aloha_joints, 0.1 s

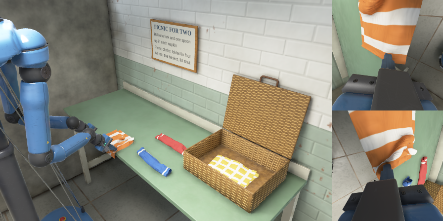R joints -25 -20 102 -20 -45 -58, 423 -116 840, 64 3 -77, 76 3 64, 0. L joints -37 -15 98 -28 -51 -44, 422 56 839, 64 -3 -76, -76 4 -64, 0. Torso joints 783. Base. Camera -203 -1284 1772, 59 65 -47, 73 -68 -3
[-0.654, -0.268, 1.707, -0.487, -0.893, -0.764, 0.00, -0.434, -0.348, 1.773, -0.347, -0.794, -1.016, 0.00, 0.783, 0.000, 0.000, 0.000]

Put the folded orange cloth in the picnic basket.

[-0.658, -0.271, 1.726, -0.484, -0.908, -0.768, 0.06, -0.438, -0.353, 1.789, -0.347, -0.806, -1.015, 0.06, 0.783, 0.000, 0.000, 0.000]
